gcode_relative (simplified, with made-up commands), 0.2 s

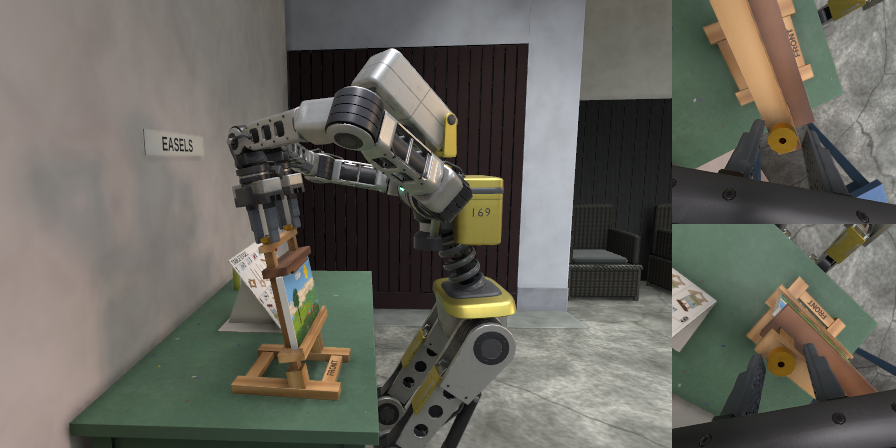R 402 49 1038, -17 3 -98, -75 64 15, 41. L 425 228 1036, -18 2 -98, -75 64 15, 39. Base. Camera 243 1157 1198, 4 -99 -14, -100 -4 -1

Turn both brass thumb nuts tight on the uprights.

T1 G91 G1 X0.0 Y0.0 Z0.0 A0.0 B0.0 C0.0 S36.9
T2 G91 G1 X0.0 Y0.0 Z0.0 A0.0 B0.0 C0.0 S36.7
